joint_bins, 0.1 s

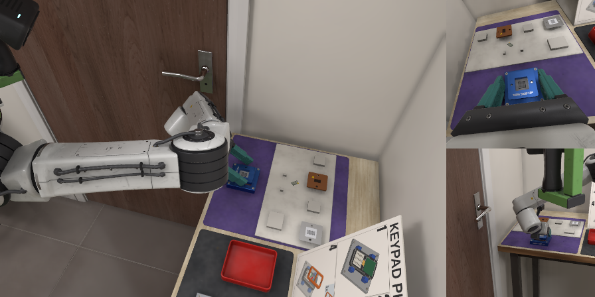R joints 41 93 -115 105 -139 95 126, 853 -105 45, 47 -64 -60, -80 -60 1, 70. Torso joints 358. Base. Camera 423 -547 829, 41 52 -75, 79 -62 0

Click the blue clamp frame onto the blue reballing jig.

129 131 131 131 131 130 127 217 128 128 128 128
